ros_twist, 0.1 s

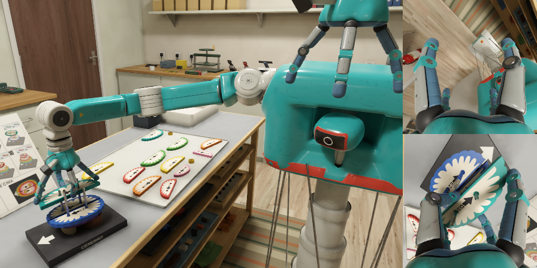R 434 -650 127, -1 0 -100, -28 -96 1, 49, tips 0 -31 122, 79 0 120, 0 31 122, -85 0 118. L 418 -19 477, 0 0 -100, 0 -100 0, 126, tips 0 73 123, 73 0 123, 0 -73 123, -73 0 123. Base. Camera 895 -16 550, -84 -41 -35, -44 90 1

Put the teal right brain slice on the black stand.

right_twist: {linear: {x: -0.002, y: -0.001, z: -0.098}, angular: {x: 0.00, y: 0.00, z: 0.00}}
right_gripper: {position: 0.034}
right_thumb: {thumb_x: 0.000, thumb_y: 0.000, thumb_z: 0.000}
right_index: {index_x: 0.000, index_y: 0.000, index_z: 0.000}
right_middle: {middle_x: 0.000, middle_y: 0.000, middle_z: 0.000}
right_ring: {ring_x: 0.000, ring_y: 0.000, ring_z: 0.000}
left_twist: {linear: {x: 0.000, y: 0.000, z: 0.000}, angular: {x: 0.00, y: 0.00, z: 0.00}}
left_gripper: {position: 0.126}
left_thumb: {thumb_x: 0.000, thumb_y: 0.000, thumb_z: 0.000}
left_index: {index_x: 0.000, index_y: 0.000, index_z: 0.000}
left_middle: {middle_x: 0.000, middle_y: 0.000, middle_z: 0.000}
left_ring: {ring_x: 0.000, ring_y: 0.000, ring_z: 0.000}
cmd_vel: {linear: {x: 0.000, y: 0.000}, angular: {z: 0.00}}
